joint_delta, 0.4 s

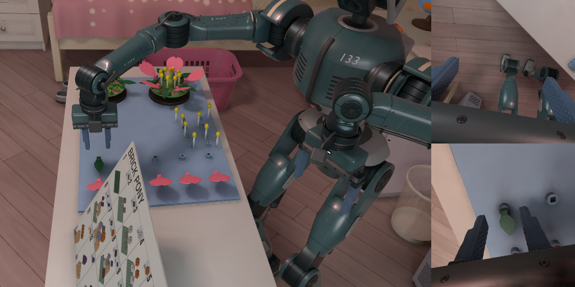R joints 87 32 -96 50 -89 86 136, 604 -316 73, -4 -5 -100, -88 47 1, 42. L joints 119 57 -101 110 -70 97 -127, 409 252 257, 0 0 -100, 0 -100 0, 110. Torso joints 361. Base. Camera 1037 584 858, -55 -57 -61, -77 63 10

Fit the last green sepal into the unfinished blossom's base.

R490503498508494485505481 B500500500
